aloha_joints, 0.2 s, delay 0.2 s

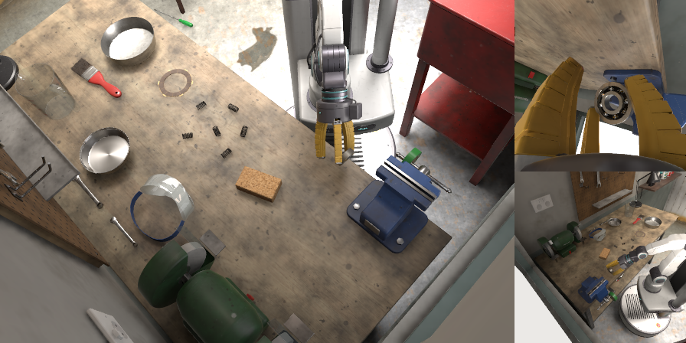R joints 1 -18 134 18 -35, 417 -5 76, 73 -1 -69, -38 83 -42, 59. Torso joints 298. Camera 958 -56 1129, -43 -13 -89, -1 99 -14
[0.017, -0.317, 2.336, 0.307, -0.610, 0.59, 0.298]

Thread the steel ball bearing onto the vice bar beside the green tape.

[-0.120, -0.364, 2.411, 0.286, -0.292, 0.43, 0.298]
